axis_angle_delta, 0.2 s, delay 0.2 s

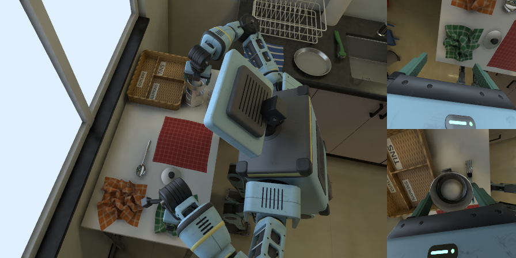R 438 -300 157, 1 -21 -98, -100 -1 0, 89. L 404 333 227, 0 0 -100, 0 -100 0, 110. Base. Camera 369 554 1183, 3 -50 -87, -98 -19 7

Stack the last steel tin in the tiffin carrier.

right position: 0.1 0.0 -2.0; gripper: 8.4
left position: 0.0 0.0 0.0
base: 0.0 0.0 0.0
